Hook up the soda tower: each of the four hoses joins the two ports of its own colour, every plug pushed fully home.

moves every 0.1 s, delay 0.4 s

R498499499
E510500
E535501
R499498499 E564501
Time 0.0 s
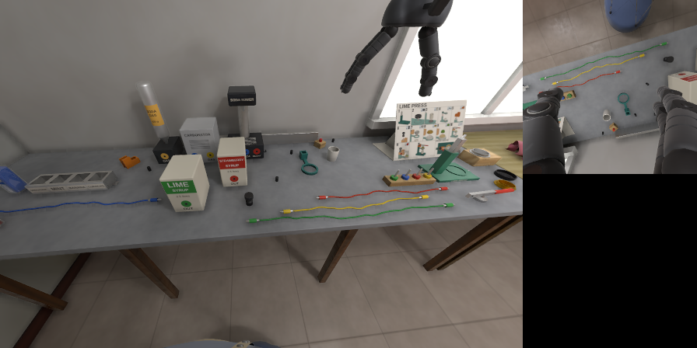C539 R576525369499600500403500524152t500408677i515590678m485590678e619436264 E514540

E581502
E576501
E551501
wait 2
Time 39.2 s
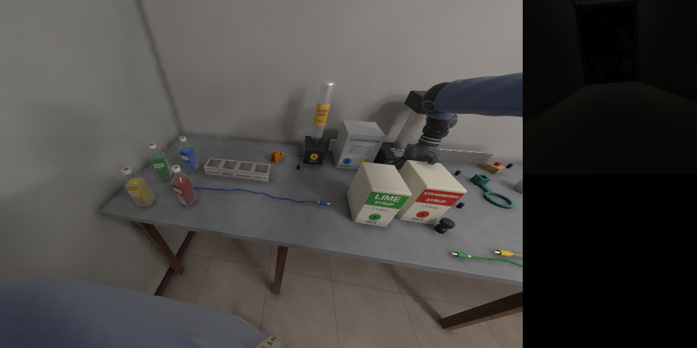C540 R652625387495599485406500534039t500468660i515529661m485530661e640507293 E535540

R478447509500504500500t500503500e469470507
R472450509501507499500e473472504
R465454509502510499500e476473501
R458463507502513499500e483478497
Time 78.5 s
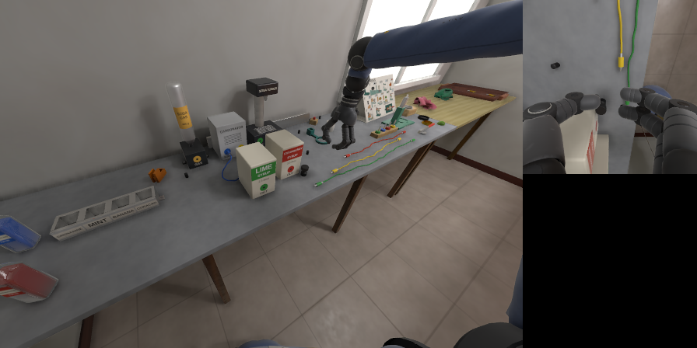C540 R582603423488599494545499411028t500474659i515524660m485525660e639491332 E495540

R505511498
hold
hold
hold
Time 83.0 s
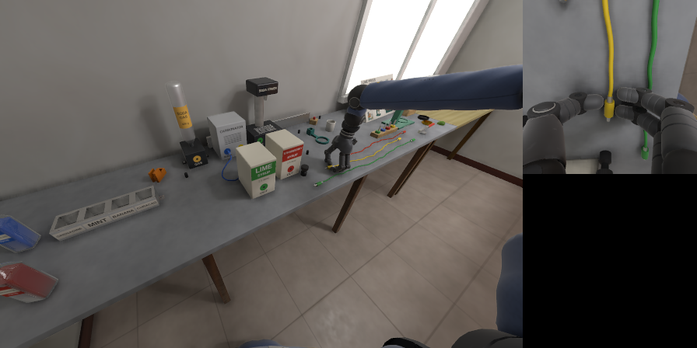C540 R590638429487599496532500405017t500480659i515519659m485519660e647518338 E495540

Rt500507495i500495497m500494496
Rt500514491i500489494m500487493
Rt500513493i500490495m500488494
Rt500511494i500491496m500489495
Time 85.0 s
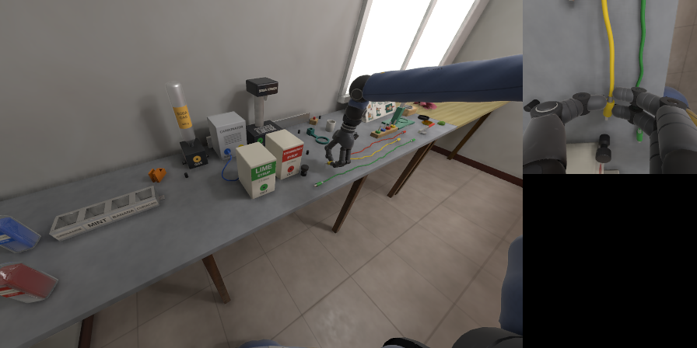C540 R587628426487599496532500405007t500484658i515513660m485514661e647513335 E495540

R468457474499496500500t500505498i500496498
R467459473499496500500t500505497m500494497e489472494
R465461472499497500500e487467493
R461464471499497500500e486471495
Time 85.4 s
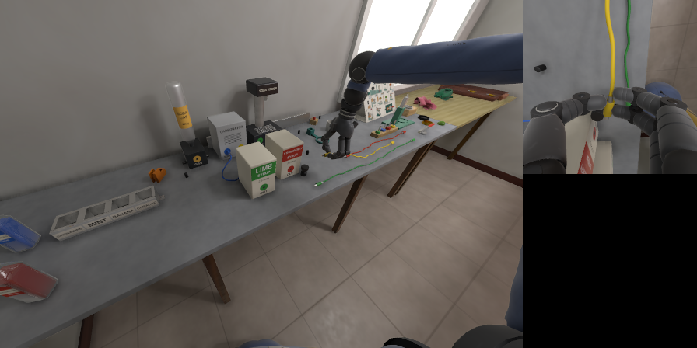C540 R576609416487599496536501407008t500484659i515514660m485514661e648505331 E495540

R459468471499497500500e488480498
R457473471e487486502
R454476471e487487503
R452481470e485489505
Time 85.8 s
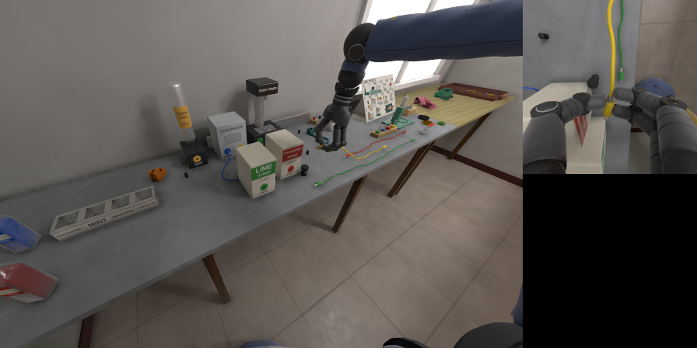C540 R564594406488599495540501408007t500484658i515514660m485514661e644492327 E495540

R451484470e483490507
R450488470e481492510
R449491471e479492512
R448495471500501501500e477494514
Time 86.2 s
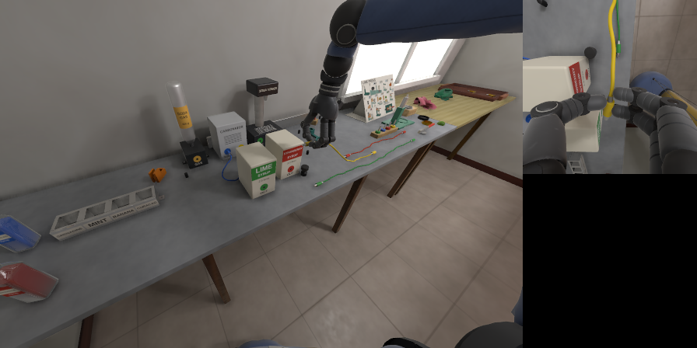C540 R544582393489599495542500409007t500484658i515514660m485514661e639484327 E495540

R448497471e475496515
R448498472499501501500e473497516
R448499472499501501500e470496516
R447499472e468495516
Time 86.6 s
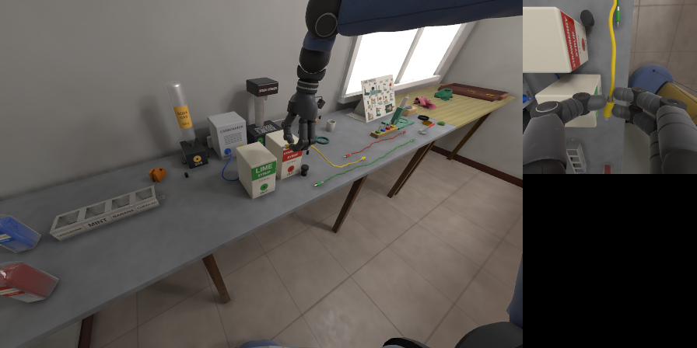C540 R524578381489599495542500409007t500484658i515514660m485514661e630479331 E495540

R447498471500501501500e466496516
R447497472e464497516
R447497473500501501500e461497515
R447497474499501501500e459496514
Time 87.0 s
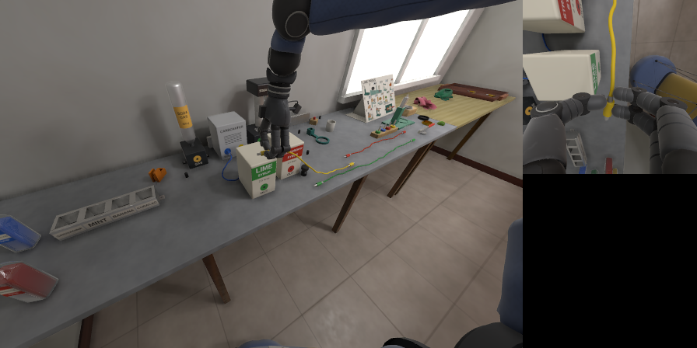C540 R503577369489599495540500409007t500484658i515514660m485514661e617475337 E495540

R450497476499502501500e460496512
R468497485e476499507
Re494503503
R500498499
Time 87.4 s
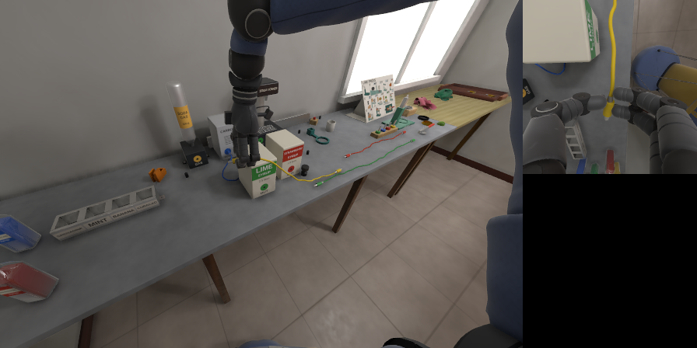C540 R484577360489599496539500408007t500484658i515514660m485514661e600472343 E495540

hold
hold
hold
hold
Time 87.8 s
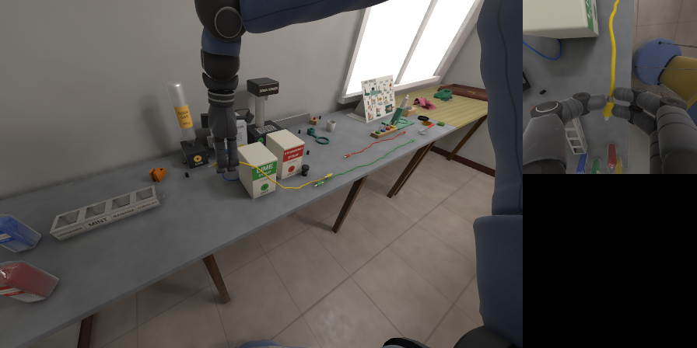C540 R471576353488599495538500407007t500484658i515514660m485514661e589470346 E495540

R478498491501503500500
R456496484501507499500
R443494482501511499500e445493507
R442492488500513499500e448494504
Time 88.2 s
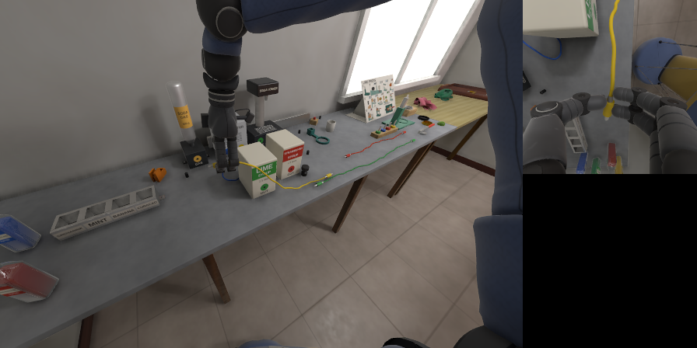C540 R471576353488599495538500407007t500484658i515514660m485514661e589470346 E495540

R448494503500516500500e453500505
R454499519500518501500e457507507
R462503530500519501500
R470506535501519500500
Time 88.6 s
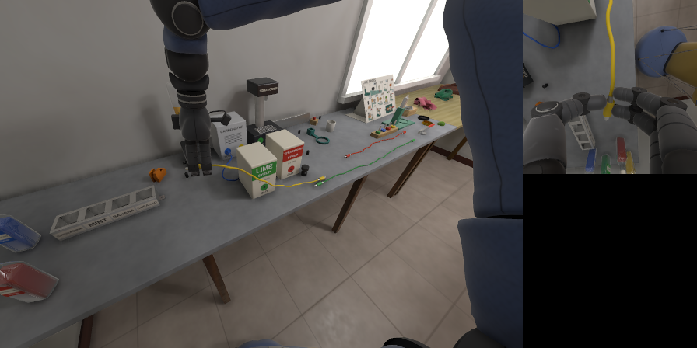C540 R456575349488599497529500404007t500484658i515514660m485514661e574469348 E495540

R476507537501519500500
R479508537501519500500
R483509539501520500500e479513507
R484509540501520500500e479513506
